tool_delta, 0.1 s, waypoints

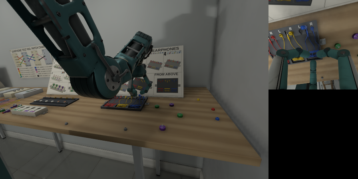R -3 199 550, 0 100 1, 50 0 -87, 22, tips 0 -19 136, 17 10 136, -17 10 137. Base. Camera 255, -3 30 95, 100 10 0

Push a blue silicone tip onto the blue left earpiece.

R501500493500500500501t500500500i500500500m500500500 B500500499
